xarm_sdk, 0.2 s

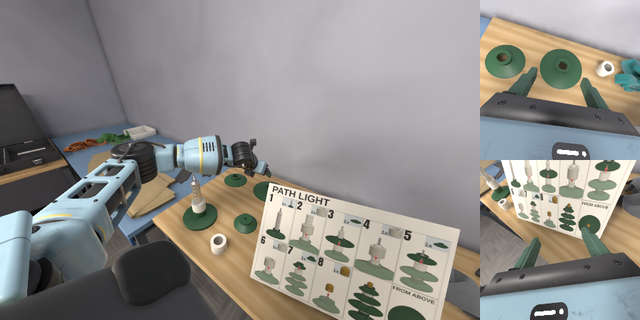R 410 -139 976, 50 67 -55, 80 -60 0, 80. L 677 412 969, 70 10 -71, 15 -99 1, 85. Base. Head 43 29. Camera 170 62 1363, 64 60 -48, 68 -73 0
right.set_servo_cartesian([409.9, -138.9, 975.8, 179.9, -56.6, 53.1])
right.set_gripper_position(617)
left.set_servo_cartesian([676.6, 411.8, 969.4, 179.5, -45.1, 9.1])
left.set_gripper_position(657)
base.move(0.0, 0.0, 0.0)
head.move(42.9, 28.7)

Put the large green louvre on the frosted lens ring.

right.set_servo_cartesian([409.9, -138.9, 975.8, 180.0, -56.6, 53.1])
left.set_servo_cartesian([704.2, 410.1, 946.4, 179.7, -45.0, 9.0])
left.set_gripper_position(626)
base.move(0.0, 0.1, 0.0)
